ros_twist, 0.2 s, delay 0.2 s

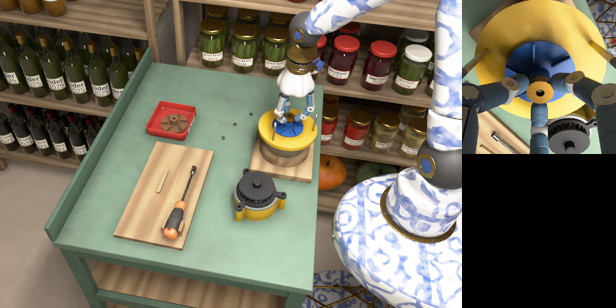R 363 -238 151, 1 0 -100, -43 90 -1, 25, tips 0 -20 147, 18 11 147, -17 10 146. Base. Camera 386 595 879, 10 -67 -73, -98 -18 3

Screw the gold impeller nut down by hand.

twist: {linear: {x: 0.000, y: 0.000, z: 0.000}, angular: {x: 0.00, y: 0.00, z: 0.00}}
gripper: {position: 0.006}
thumb: {thumb_x: 0.000, thumb_y: 0.055, thumb_z: -0.017}
index: {index_x: -0.060, index_y: -0.038, index_z: -0.028}
middle: {middle_x: 0.033, middle_y: -0.022, middle_z: -0.027}
cmd_vel: {linear: {x: 0.000, y: 0.000}, angular: {z: 0.00}}
